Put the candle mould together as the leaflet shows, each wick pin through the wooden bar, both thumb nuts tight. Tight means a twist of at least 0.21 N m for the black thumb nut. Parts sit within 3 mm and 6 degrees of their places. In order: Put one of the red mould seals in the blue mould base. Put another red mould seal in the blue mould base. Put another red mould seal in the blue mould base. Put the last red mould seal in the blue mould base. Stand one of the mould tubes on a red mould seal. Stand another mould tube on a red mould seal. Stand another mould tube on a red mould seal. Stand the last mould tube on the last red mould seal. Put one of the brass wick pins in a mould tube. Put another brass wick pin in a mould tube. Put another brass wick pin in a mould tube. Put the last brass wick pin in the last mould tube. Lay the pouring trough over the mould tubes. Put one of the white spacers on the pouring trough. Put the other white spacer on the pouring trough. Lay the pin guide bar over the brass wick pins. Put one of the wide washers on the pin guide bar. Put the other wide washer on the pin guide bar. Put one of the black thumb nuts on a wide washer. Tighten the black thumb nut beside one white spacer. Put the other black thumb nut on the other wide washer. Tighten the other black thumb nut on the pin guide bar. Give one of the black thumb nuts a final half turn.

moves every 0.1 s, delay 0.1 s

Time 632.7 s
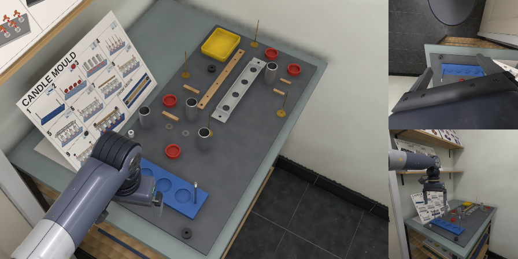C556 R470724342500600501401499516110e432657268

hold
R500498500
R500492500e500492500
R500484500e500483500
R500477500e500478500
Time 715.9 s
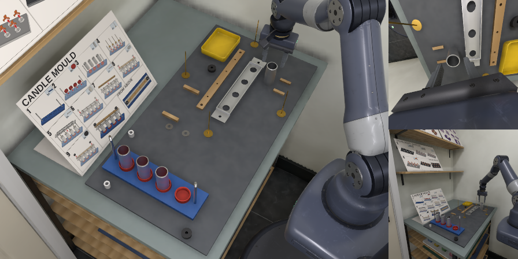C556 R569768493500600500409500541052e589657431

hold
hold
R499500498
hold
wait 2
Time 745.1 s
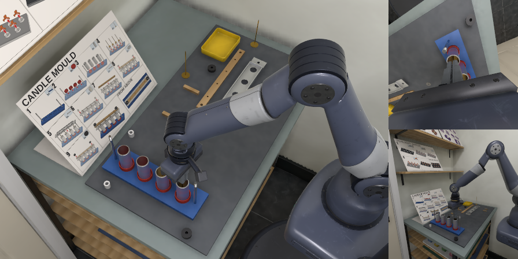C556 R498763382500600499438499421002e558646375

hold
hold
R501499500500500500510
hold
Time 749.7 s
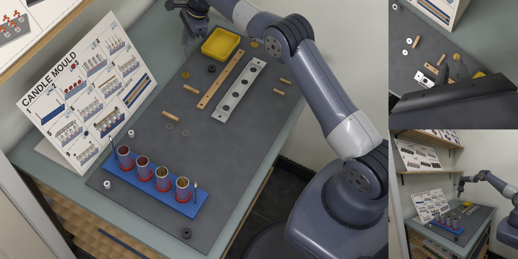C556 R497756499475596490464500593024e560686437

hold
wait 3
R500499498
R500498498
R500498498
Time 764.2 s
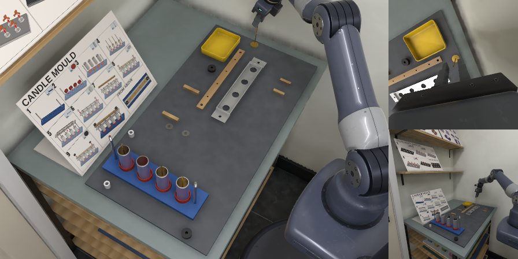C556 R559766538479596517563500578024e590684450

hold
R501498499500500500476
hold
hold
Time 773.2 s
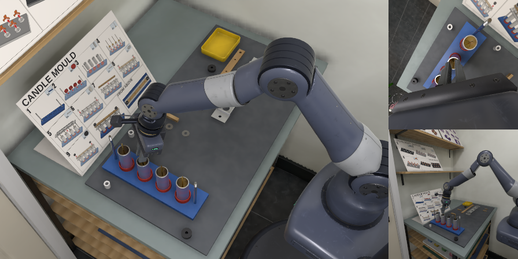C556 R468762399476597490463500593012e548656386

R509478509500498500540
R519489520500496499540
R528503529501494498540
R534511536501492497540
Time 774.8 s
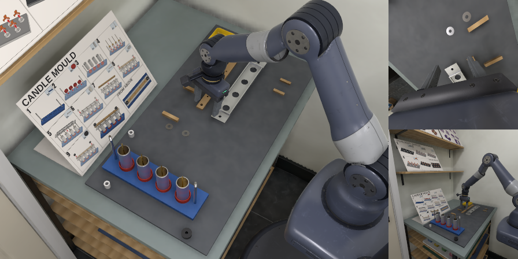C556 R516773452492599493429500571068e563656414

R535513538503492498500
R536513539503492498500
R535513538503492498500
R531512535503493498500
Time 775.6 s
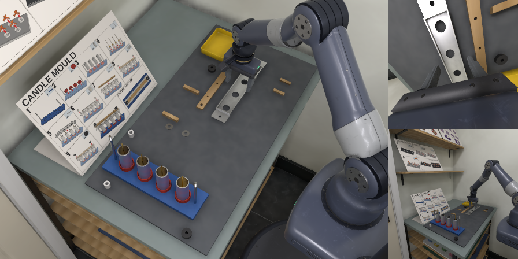C556 R542783482499600499415500553068e573666431

hold
hold
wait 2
R500499499
R499499498
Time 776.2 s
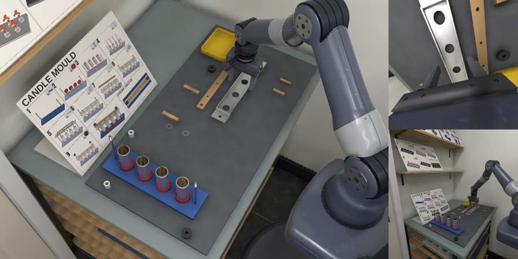C556 R544784484500600500415500552068e573666432

hold
hold
hold
R501505500
R502511501
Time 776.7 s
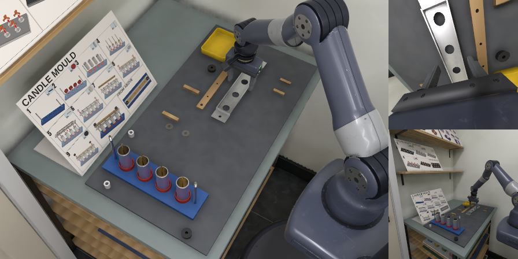C556 R543784484500600500415500552068e573666432

R502514501
R501513500
R501511499
R501508499
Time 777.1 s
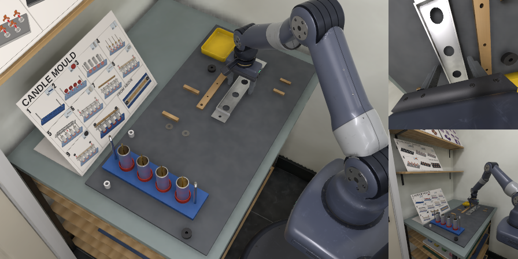C556 R544790484500600500415500552068e572669434

R501504499
R500501500
hold
R500499500500500500476
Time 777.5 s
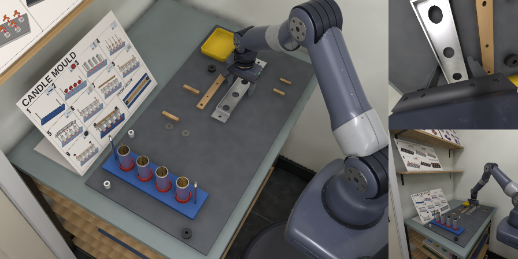C556 R544792484500600500415500552068e571671435

hold
R501499499
hold
hold
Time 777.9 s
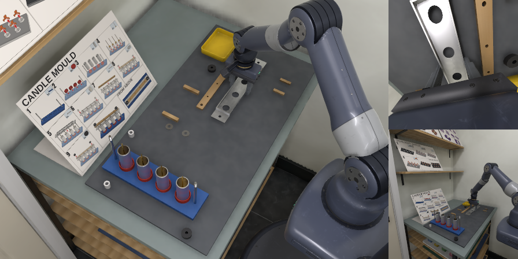C556 R544792484500600500415500552052e571671435

hold
hold
R501499499500500500490
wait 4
R500494500
R500488499
R498479496500498500500
R494473491500495500500
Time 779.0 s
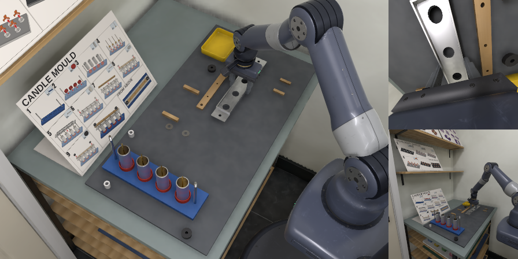C556 R544790484500600500415500552052e572670434

R486470480500490500500
R478471469500485500500
R474472465500483500500
R473471464500482500500
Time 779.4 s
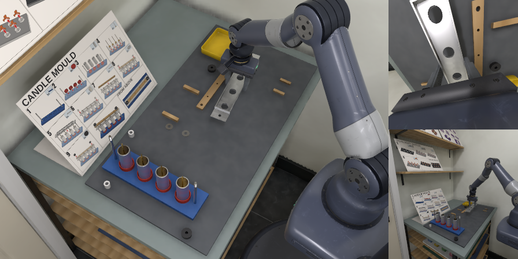C556 R538778476500600500408500539052e571661426

R473471463500482500500
R473472463499482500500
R473473463499481501500
R473476463500481501500
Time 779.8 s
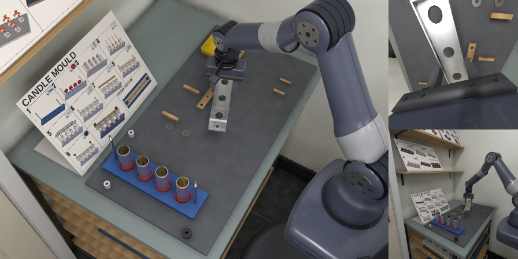C556 R526766460500600500401500513052e568653413

R473478463500482500500
R473480464499482500500
R474484464499482500500
R473486464500482500500
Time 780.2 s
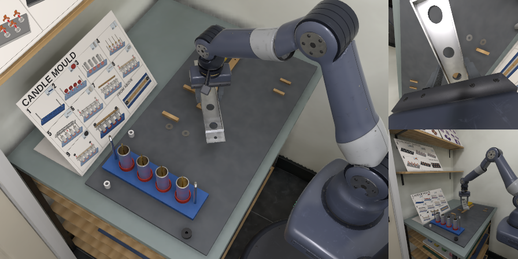C556 R514757444500600500401500485052e566648403

R472489463500482500500
R473492463500482501500
R474495464500482501500
R473496464499481500500
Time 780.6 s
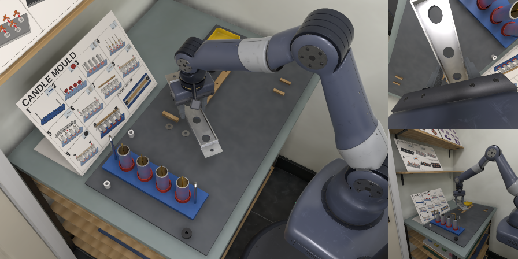C556 R502753428500600500409500458052e563647395

R473499463499481500500
R473501464500482500500
R473502464500482500500
R473502464500482501500
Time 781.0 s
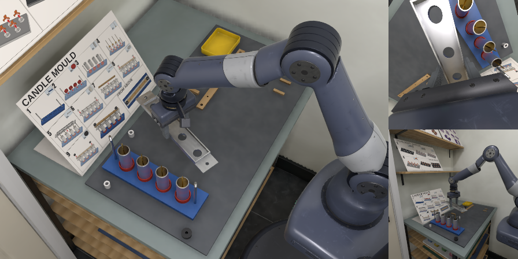C556 R490753413500600500424500435052e557649388

R475501466500483501500
R479501469499484500500
R485501478499489500500
R491500487500493501500
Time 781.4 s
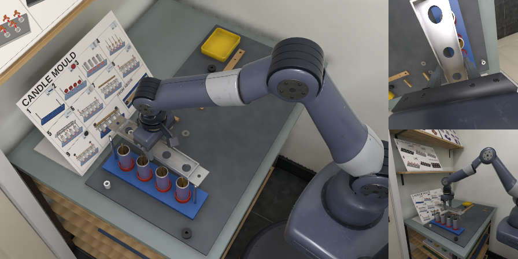C556 R479754398500600500444500417052e550653382

R496498494
hold
hold
hold
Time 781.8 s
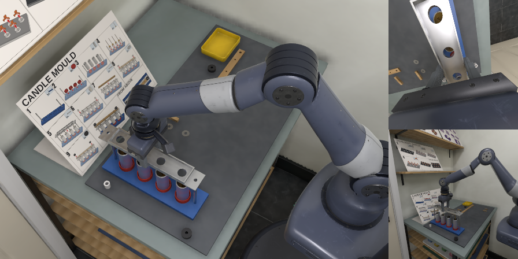C556 R476754394499600500449499414052e548655380

hold
hold
R502499501
R503499502
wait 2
R501498500
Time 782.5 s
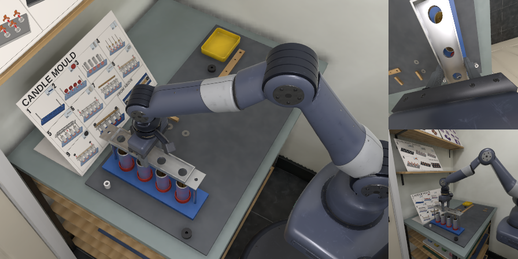C556 R476754395499600500449499414052e548654381

R501499500
R501502500
R501506500
R502506500
R502505500
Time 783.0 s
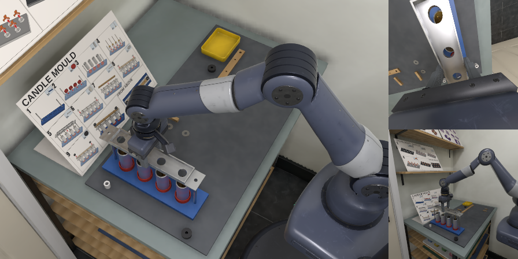C556 R476756395500600500449499414052e548655381

R501503500
R501503500
hold
hold
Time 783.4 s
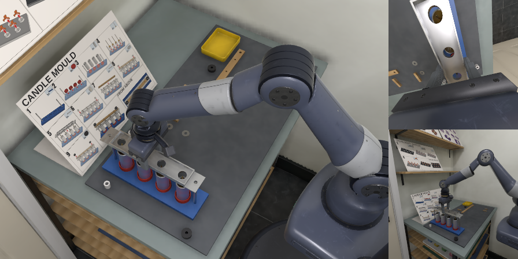C556 R476758395500600500449499414052e547656381

hold
R502507500
R502515500
R502519500
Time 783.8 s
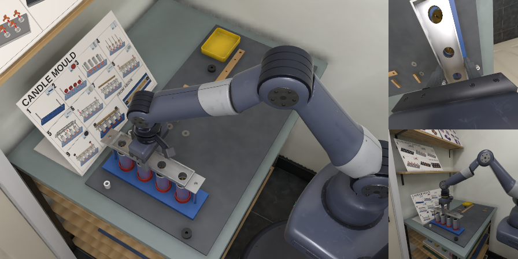C556 R476761395499600500449499414052e546656381

R501516500
R501511500
R502507500
hold
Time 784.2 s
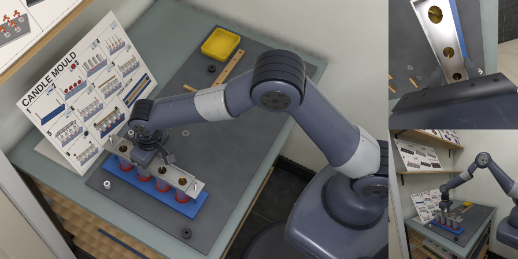C556 R476768395500600500449499414052e543660382

hold
R501500501500500500510
hold
hold
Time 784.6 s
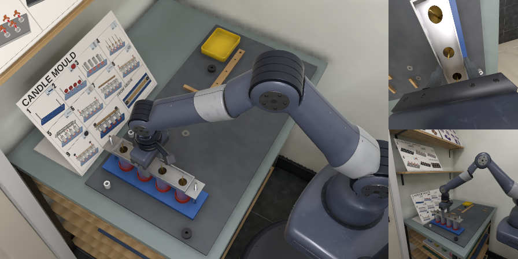C556 R476768395500600499449500414056e543660382

R502499500
hold
hold
hold
R501495500
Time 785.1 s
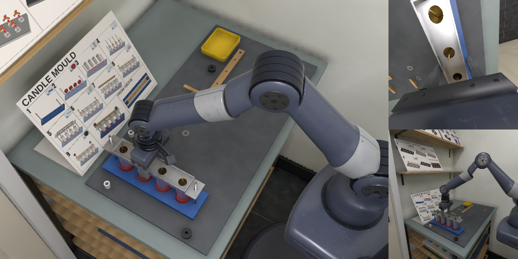C556 R476768395500600500449500414062e543660382

R501490500
R501481501
R502475504500499501500
R506475514502497503500
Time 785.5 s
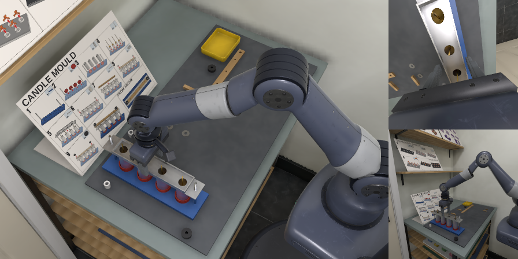C556 R476763395500600500449500414062e544658381

R509480525503496506470
R509487537504495507500
R504495544504495508500
R492508543503497506500
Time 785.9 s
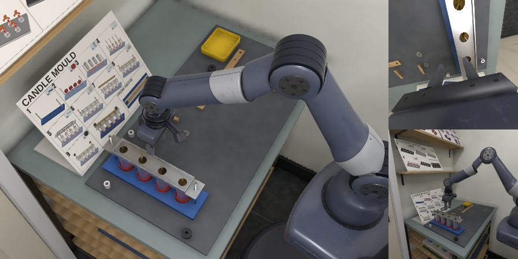C556 R479756407491600504455499411042e551652384

R481519538502500504500
R474527532502501503500
R473530529502500503500
R474532527502499504500
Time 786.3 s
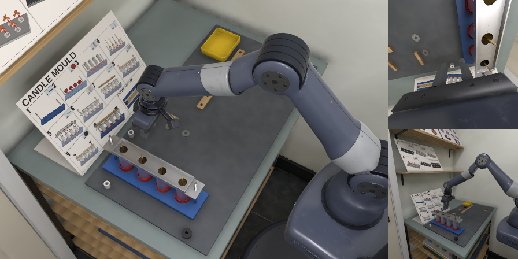C556 R470765423485599507456499410032e546660392

R475532525503498505500
R476531522503498505500
R479527519502498505500
R485519515
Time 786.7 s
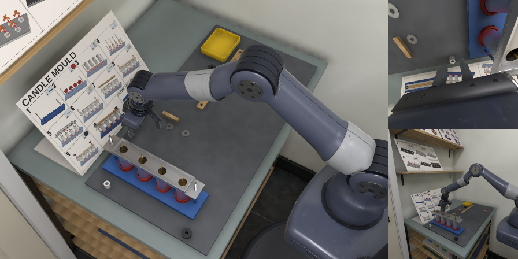C556 R459778433479597509458500409032e537674399

R491511509501499503500
R496504503
R500501501
hold
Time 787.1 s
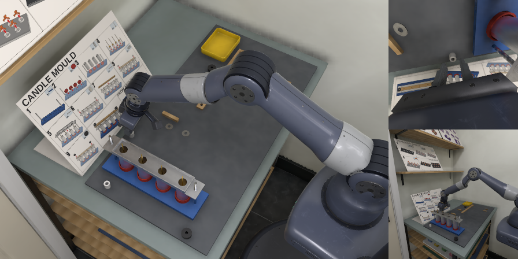C556 R455783437476597510459499409032e534681402

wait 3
R501499499
hold
R501498499
hold
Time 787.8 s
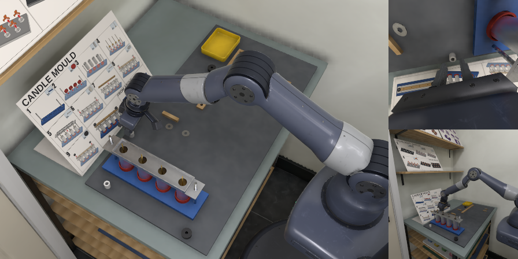C556 R455783436476596510459499409032e534681402

R501499500
hold
R500502500
R499507501
R499511501
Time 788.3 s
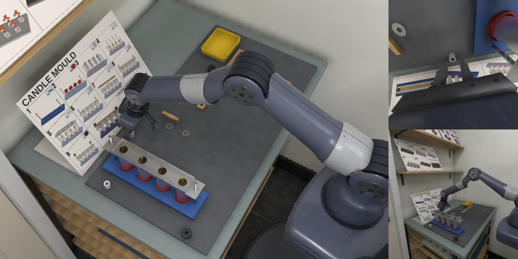C556 R455784436476596510459499409032e534682402

R500513501
R500511500
R501509500
R501506500
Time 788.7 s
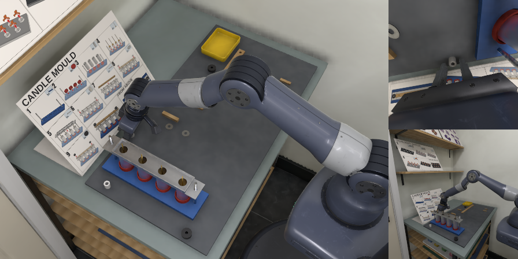C556 R454789437476596510459499409032e532685402

hold
hold
R501499500500500500481
hold
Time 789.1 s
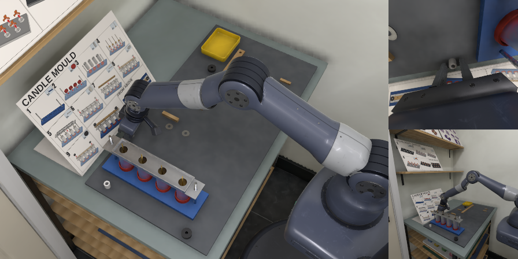C556 R454790437476596510459499409032e532687403

hold
hold
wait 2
R501495500500500500494
R501490500
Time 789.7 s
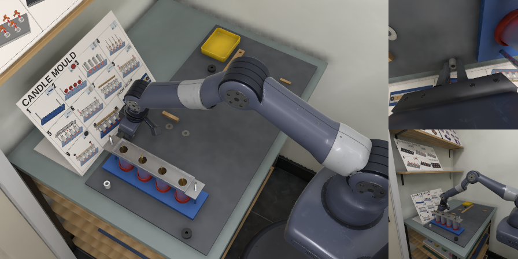C556 R454791437476597510459499409017e532687403

R501481499
R501473497
R498466492500501500500
R496461488500502500500
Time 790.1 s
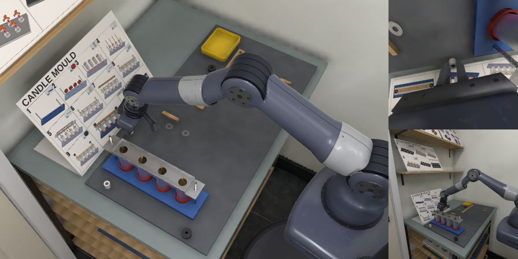C556 R454783436476597510459499409017e533682401

R495456485500502500500
R495454483500503500500
R493455479500503500500
R491460475500503500500
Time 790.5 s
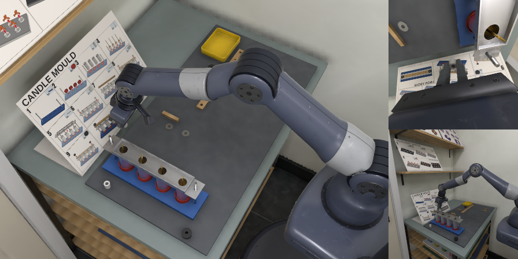C556 R451765430476596511456499410017e537673396

R489470470500504500500
R489482469500505500500
R491492475
R495497483500502500500
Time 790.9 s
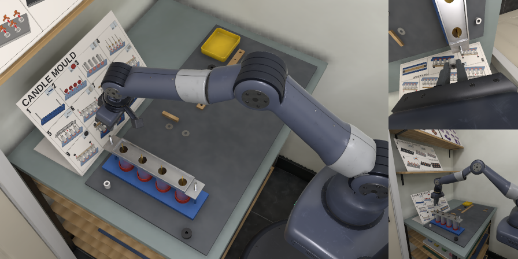C556 R447753418477597512451500413017e537669389

R499499492
hold
R501499500
hold
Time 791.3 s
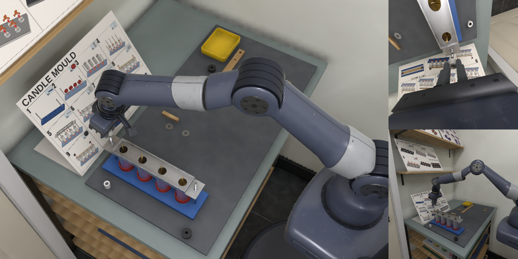C556 R445752413478597513450500414017e536670386

hold
R502503500
R502506500
R502506500
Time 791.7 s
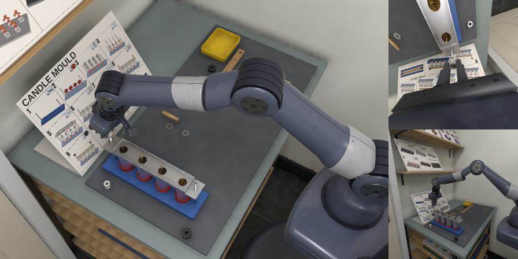C556 R445753413478597513450500414017e536670386

R502504500
R502504500
R501503500
hold
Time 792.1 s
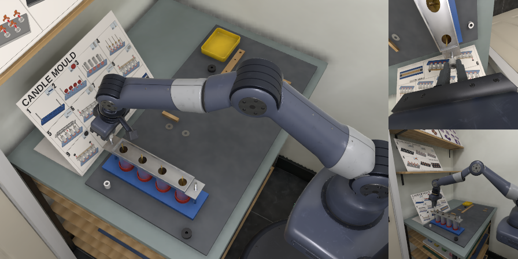C556 R445756413477597513450500414017e535671386

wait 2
R502499501
R502500501
R502507500
R502514500
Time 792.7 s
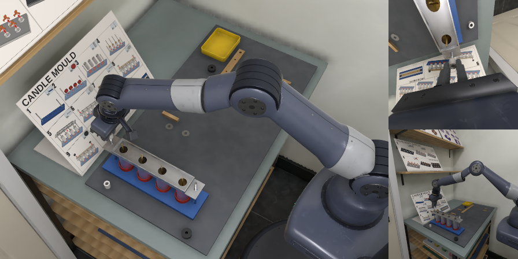C556 R445757413477597513450500414017e535671387

R502517500
R502515500
R502510500
R501506500
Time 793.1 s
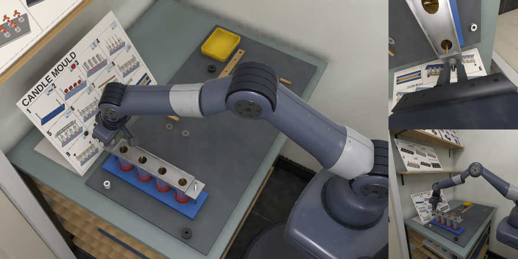C556 R445764413477597513450500414017e533674387

hold
hold
R502500500
hold
R502500501500500500510
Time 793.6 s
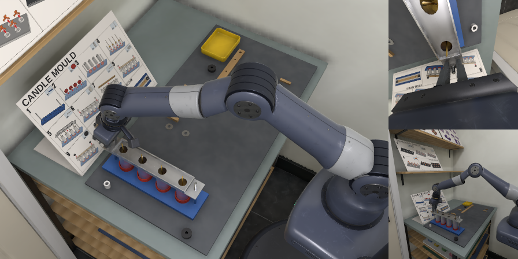C556 R445765413477597513450500414017e533674387

hold
hold
hold
hold
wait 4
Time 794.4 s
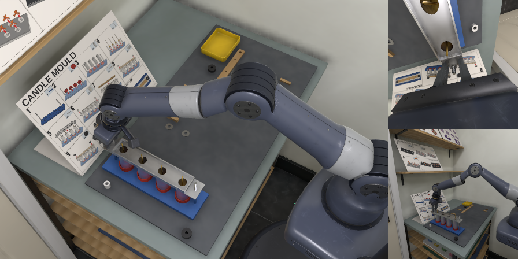C556 R445765413478597513450500414027e533675387

hold
R502494500
R502489500
R502480500
R501474500
R498472499500502500500
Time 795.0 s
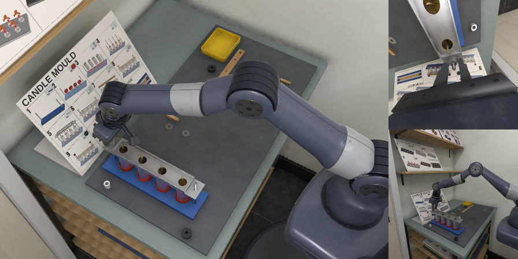C556 R445761413477597513450500414027e534673387

R494476498500505500505
R487486496500510500500
R481495493500515500500
R478500491500517500500
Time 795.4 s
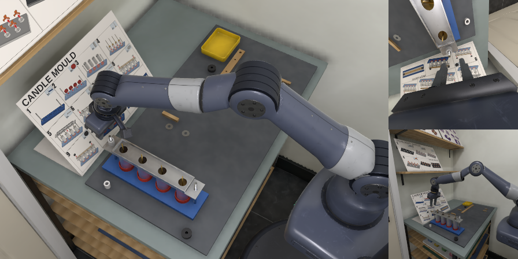C556 R442751412479597514443500418032e534673386

R479501491500518501500
R484504490500518501500
R489508488500518500500
R495513487500517500500
